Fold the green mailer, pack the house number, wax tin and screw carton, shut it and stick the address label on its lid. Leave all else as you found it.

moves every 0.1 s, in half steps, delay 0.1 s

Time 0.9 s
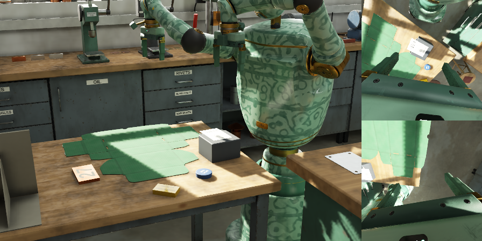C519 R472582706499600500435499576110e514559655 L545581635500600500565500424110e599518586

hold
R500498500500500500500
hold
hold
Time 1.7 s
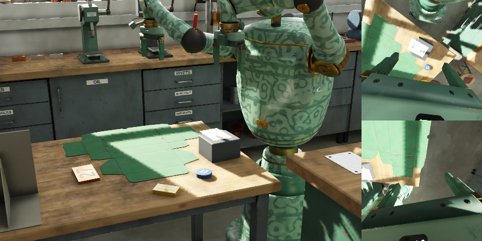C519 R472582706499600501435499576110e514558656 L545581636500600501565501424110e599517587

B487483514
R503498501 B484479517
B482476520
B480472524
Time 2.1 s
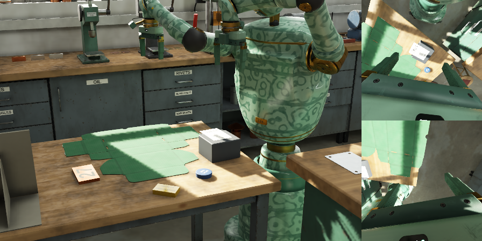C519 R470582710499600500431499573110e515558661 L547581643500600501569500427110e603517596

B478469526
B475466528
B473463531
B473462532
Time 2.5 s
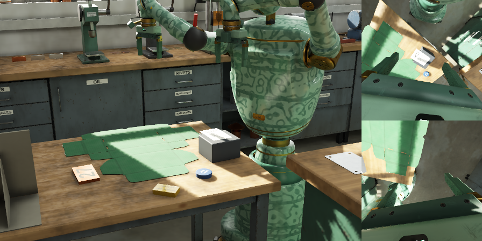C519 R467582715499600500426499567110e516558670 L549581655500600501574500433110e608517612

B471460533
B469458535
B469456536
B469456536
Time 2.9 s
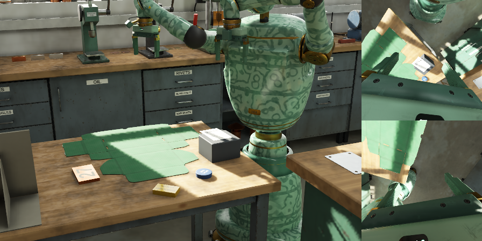C519 R463582722499600500419499559110e516558681 L551581671500600501581500441110e614517633

B469457536
B469456536
B469457536
B470458535
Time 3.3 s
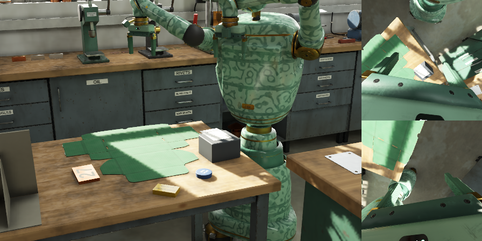C519 R458582729499600500413499550110e515558694 L551581687500600501587500450110e617517657

B471460533
B473462531
B474464530
B476467528
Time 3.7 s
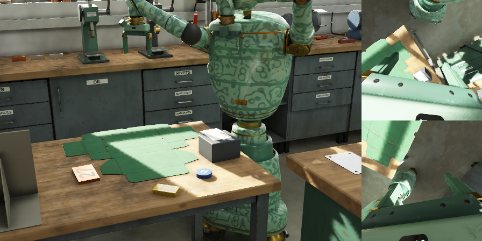C519 R452582734499600500409499541110e513558706 L549581702500600501591500459110e618517679

B478469525
B480473522
B482477520
B485480517
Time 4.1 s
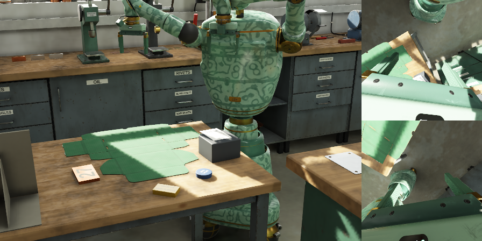C519 R448583738499600500406499534110e510558714 L546581713500600501594500466110e618517696

B488484513
B492488510
B495492507
B497497503
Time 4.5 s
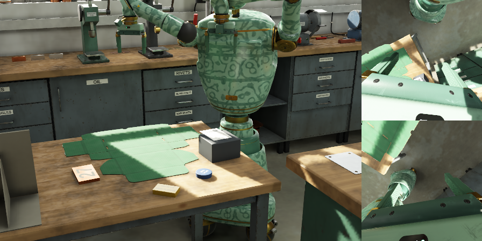C519 R445582739499600500405499530110e509558719 L545581718500600501595500470110e617517705

B499498501
B500494503
B501488506
B502483509
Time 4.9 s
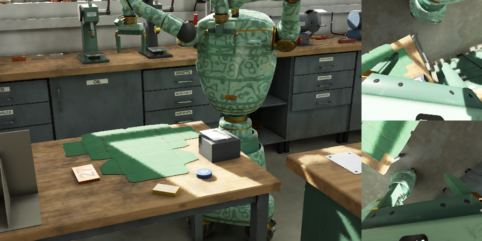C519 R445582739499600500404499529110e508558719 L544581719500600501596501471110e616517706

B502479512
B502474515
B502468517
B502464519
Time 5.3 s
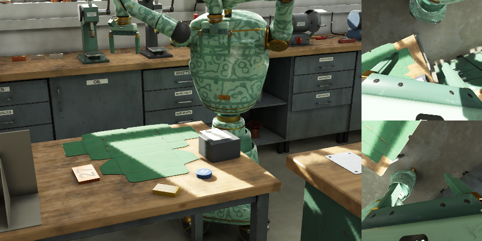C519 R437582736499600500403499526110e502558719 L537581720500600501597501474110e610517710

B503460522
B504455525
B504452526
B504449528
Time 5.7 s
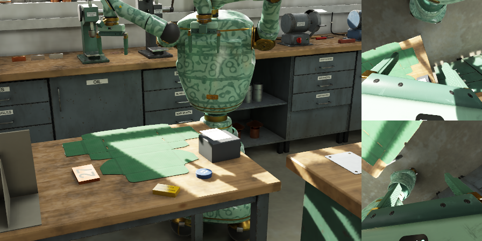C519 R424582731499600500402499519110e490558718 L525581721500600501598501481110e599517716

B505446530
B505442532
B505440532
B505439533
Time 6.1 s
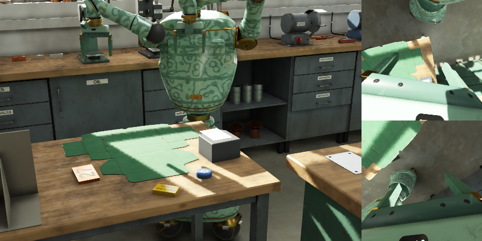C519 R407582722499600500400499510110e475558716 L508581722500600501600500490110e583517723

B506437535
B506435535
B505436535
B505435536
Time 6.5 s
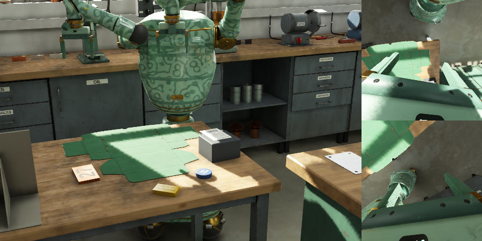C519 R388582710499600500400499499110e457558711 L490581721500600501600500501110e564517730

B506436535
B506437534
L502500499 B506437534
B505439534
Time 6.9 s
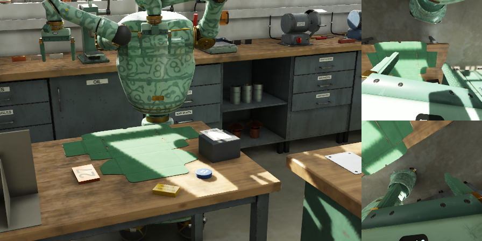C519 R372582696499600500401499488110e439558704 L471581718499600501599500511110e544517735

B505441532
B505442531
B505445530
B504449528
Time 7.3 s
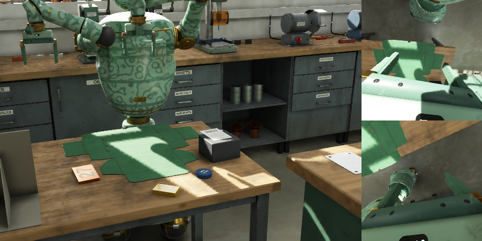C519 R357582682499600500402499479110e424558696 L454581713499600501598500521110e525517737

B504451527
B503455525
B503461521
B503464519
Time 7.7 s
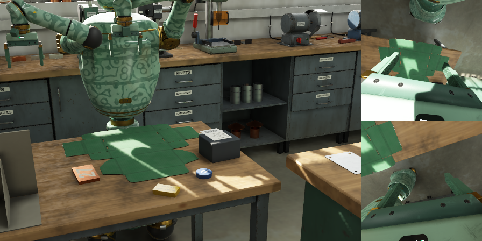C519 R347583669499600500404499471110e412558689 L441581708500600501596500529110e509517738

B502469517
B502473515
B502479512
B501483509
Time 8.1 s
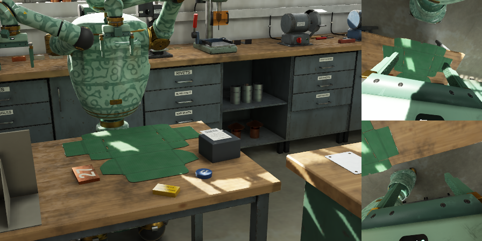C519 R341582661499600499406499467110e404558683 L433581704499600501594500533110e499517737

B500489506
B500494503
hold
hold
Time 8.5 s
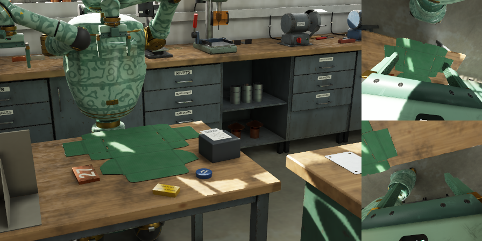C519 R339582659499600499406499465110e401558681 L431581703499600501594500535110e495517737

hold
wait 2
R496500502
R491500504502500504500
R481500506501498508500
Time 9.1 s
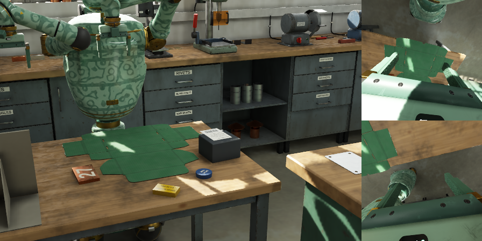C519 R339582659499600499406499465110e401558681 L431581703499600501594500535110e495517737

R468498508504498514500
R457498513506498517500
R448496517508496523500
R441494520512494526500
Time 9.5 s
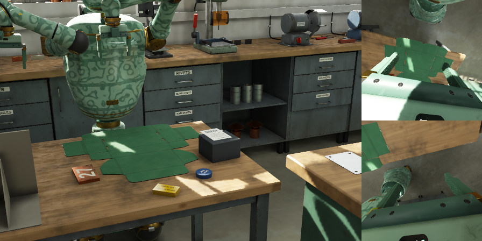C519 R333582660490599502407492464110e399562679 L431581703499600501594500535110e495517737

R432488524514494531500
R426480527516494536500
R422470531522492543500e457566478
R423460533528490547500e452574480
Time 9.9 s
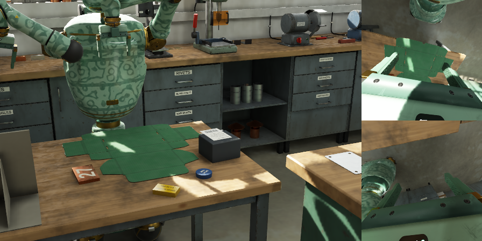C519 R319580665468594512413475458110e393571674 L431581703499600501594500535110e495517737

R423446535535490552500e447578484
R430430534539490557500e440582490
R445416529545488561500e437586496
R461398520552488567500e429592503
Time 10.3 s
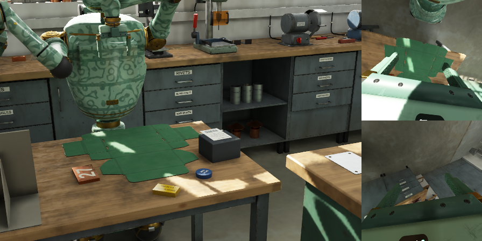C519 R303568672435570528430457444110e381587671 L431581703499600501594500535110e495517737

R483386506561488571500e420594512
R512380488569490576500e414592523
R546380466576492582500e407592533
R585392440580494585500e402586544
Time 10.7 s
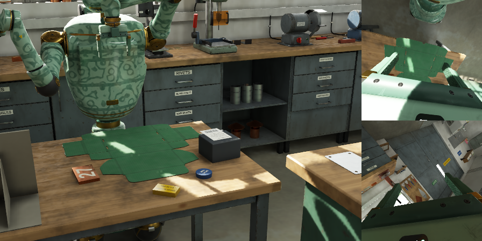C519 R299545673409512540459459419110e365606673 L431581703499600501594500535110e495517737

R622420414587498590500e395578554
R658458389592500597500e387570566
R691516370594500602500e384556574
R715586364595500609500e381540582
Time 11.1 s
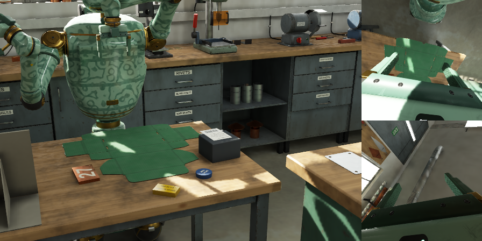C519 R325528655428434520476498403110e344622684 L431581703499600501594500535110e495517737

R719666377594500616500e379524587
R713750404594496622500e378506590
R696830449595492633500e382486588
R661844497581490635500e404472565
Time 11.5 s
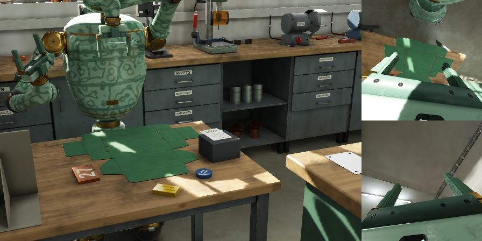C519 R371562629501409458459538417110e320628702 L431581703499600501594500535110e495517737

R625770520551488622500e444470527
R602660513521486600500e481476491
R596592503502484587500e502482471
R589560502490480581500
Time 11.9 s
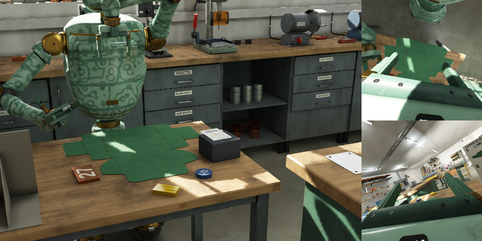C519 R400619630564464432434520427110e308624709 L431581703499600500594500535110e495517737

R576548508486474576500
R567546513483470574500
R554546517479468571500e517480459
R543544522478464567500e518480461
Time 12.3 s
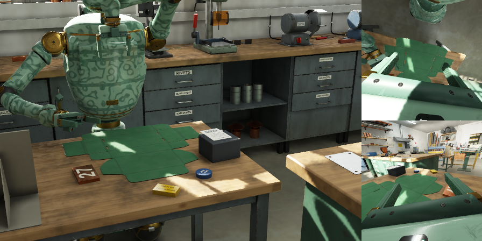C519 R417632631585502447449477417110e311621702 L431581703499600501594500535110e495517737

R531540530477460565500e518480463
R518538531476456563500e519478465
R505534531476454559500e517478466
R495530533476452555500e516478468
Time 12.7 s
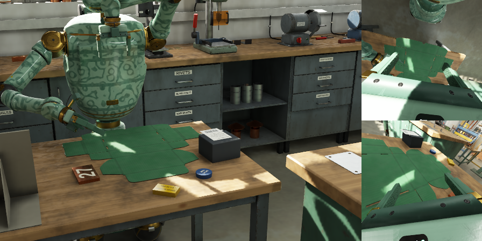C519 R423642637588537469493447415110e315617694 L431581703499600501594500535110e495517737

R485524531476452553500e516476468
R477518526477450550500e517474470
R470514522477450546500e516476473
R465510520480450542500e514476474
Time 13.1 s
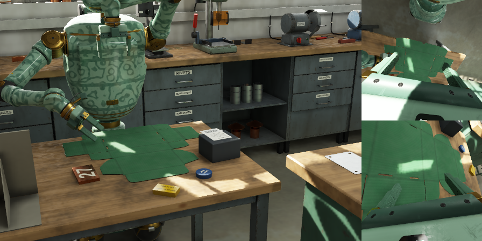C519 R420648643574566490545440433110e318612687 L431581703499600501594500535110e495517737

R461504515481452540500e515478476
R458498510481452540500e516476477
R457494506483454536500e515476480
R455492503484454533500e513478481
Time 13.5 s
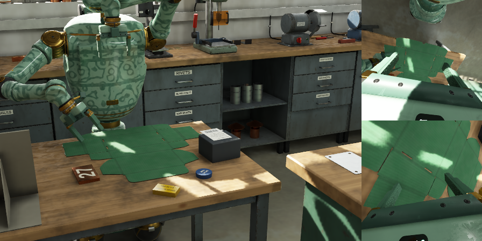C519 R412649647552585502580452465110e321607683 L431581703499600501594500535110e495517737

R457488497485458529500e510480482
R460486494488462527500e510480484
R462484493489464525500e509482487
R464484494490466522500e508482490
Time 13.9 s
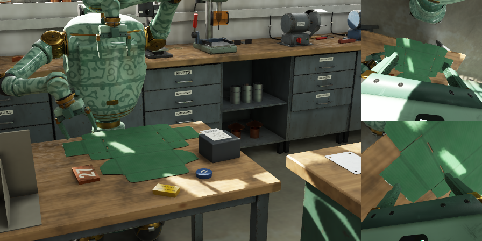C519 R402647646530595505595470499110e323603679 L431581703499600501594500535110e495517737

R468484492491472519500e508484490
R472484491493476519500e507486490
R477488493494478516500e507490490
R481488493495482513500e506490493
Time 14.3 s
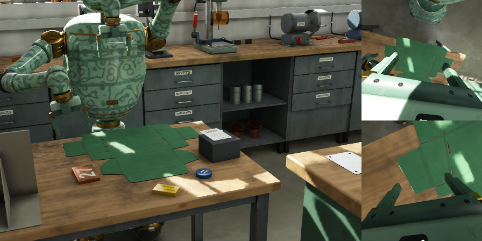C519 R395643644514599504596485522110e324599677 L431581703499600501594500535110e495517737

R485490496496486511500
R489490496496490506500
R495496498499494503500
R497498499
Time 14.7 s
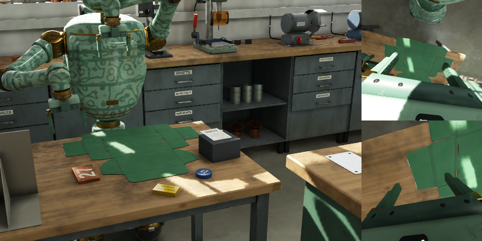C519 R392641643506600502594493533110e325598676 L431581703499600501594500535110e495517737

hold
hold
hold
hold
L522538470489528505495
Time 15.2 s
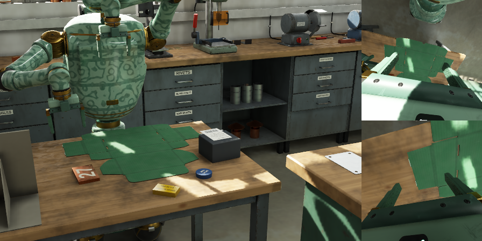C519 R392641643506600502594493534110e325597676 L431581703499600501594500535110e495517737

L545576440480556509490
L557592428476568511500
L556590429474568512495
L550590431473568512500
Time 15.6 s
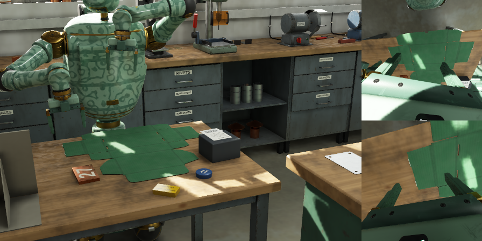C519 R392641643506600502594493534110e325597676 L440596691490599489599509495095e508532731

L551590433474568510495
L554592430474568510500
L556592429474568512495
L556592431474568512500
